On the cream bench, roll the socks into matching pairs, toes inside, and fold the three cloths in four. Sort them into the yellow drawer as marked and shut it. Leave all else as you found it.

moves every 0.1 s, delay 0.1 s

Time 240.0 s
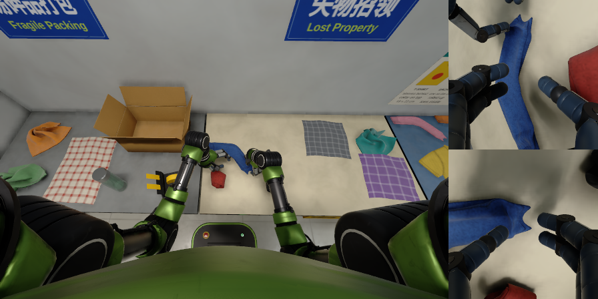C562 R538715338500600500551500414032t500475645i512524647m488524647e559655237 L503701339564574520449561440032t500525646i512476647m488476647e451655257 E500562

L505501480493488484500
L505501480493488484500
L505501481493488484500
L505502481493488484500
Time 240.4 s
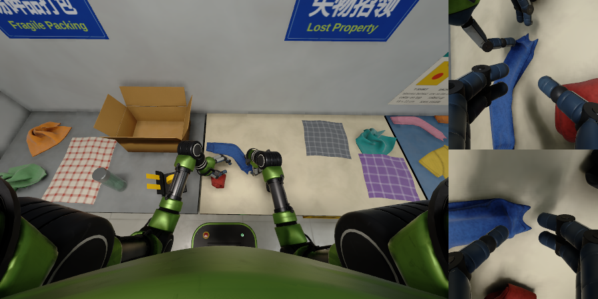C562 R538715338500600500551500414032t500475645i512524647m488524647e560655237 L506701332575562525471563428032t500525646i512476647m488476647e448655249 E500562

L505502481492488485500
L504502482491488486500
L504502483490488487500
L504503483489488487500
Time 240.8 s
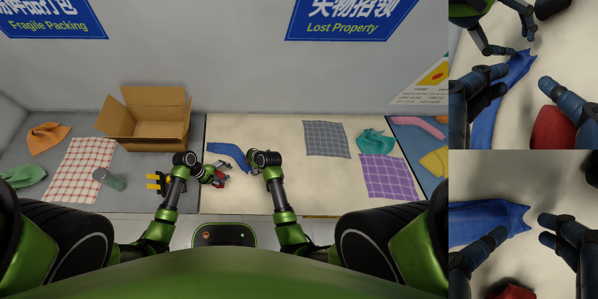C562 R538715338500600500551500414032t500475645i512524647m488524647e560655237 L507701326581551530493559419032t500525646i512476647m488476647e446655240 E500562

L504503482489488487500
L503503483489488486500
L503503482489488486500
L503504482489488487500
